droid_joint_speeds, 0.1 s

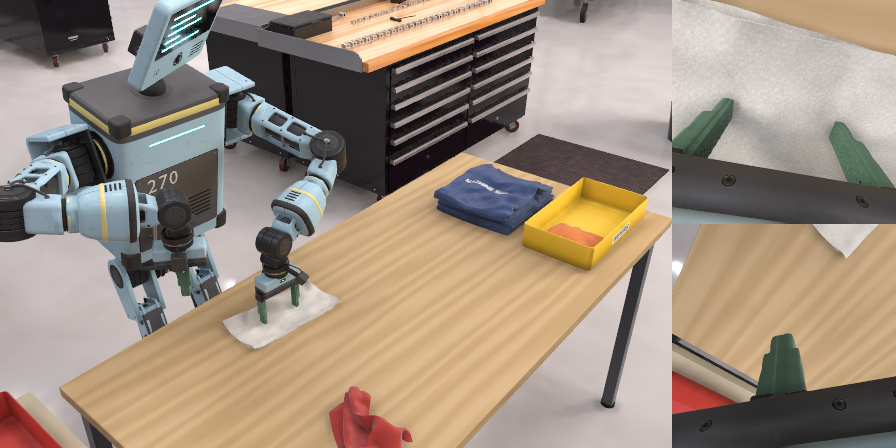R joints 117 50 -106 113 -81 83 -79, 416 -233 241, -1 0 -100, 63 77 -1, 0. L joints 90 16 -112 94 -104 66 78, 402 45 14, 1 0 -100, -8 -100 0, 96. Torso joints 504. Base. Camera 1522 -909 1138, -59 62 -51, 73 68 -2

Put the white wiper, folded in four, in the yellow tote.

[0.01, 0.01, 0.00, 0.01, 0.00, 0.00, 0.00, 1.00, 0.01, -0.01, -0.01, 0.00, 0.00, 0.01, -0.03, 0.13, -0.001, 0.000, 0.000, 0.00]
